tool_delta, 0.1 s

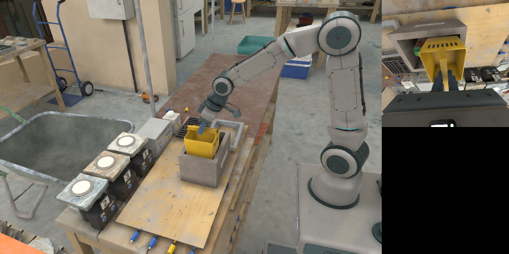R 6 626 883, -37 92 13, -35 -1 -94, 11. Base. Camera 867, -3 57 82, 100 6 0

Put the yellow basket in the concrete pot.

R511500527500500500489 B500500500
